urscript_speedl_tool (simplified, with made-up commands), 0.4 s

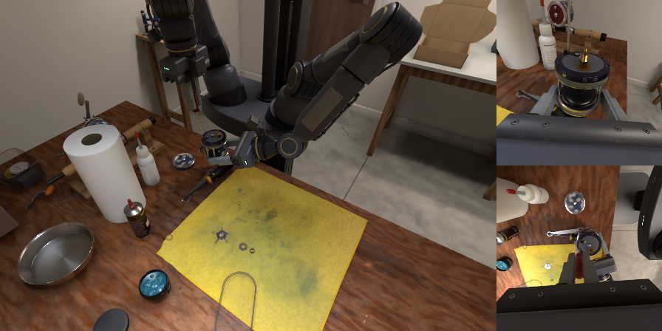R -134 353 599, 6 100 -2, 52 -1 86, 11. L -89 522 606, -90 34 25, 27 0 96, 69. Base. Camera 594, 0 69 73, 100 0 0

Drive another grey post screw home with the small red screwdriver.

right: speedl(in_tool([-0.002, 0.004, 0.000, -0.02, -0.01, 2.26]), a=5)
right: rq_move(255)
left: speedl(in_tool([0.000, 0.000, 0.000, 0.00, 0.00, 0.00]), a=5)
left: rq_move(117)
set_base([0.000, 0.000, 0.000])
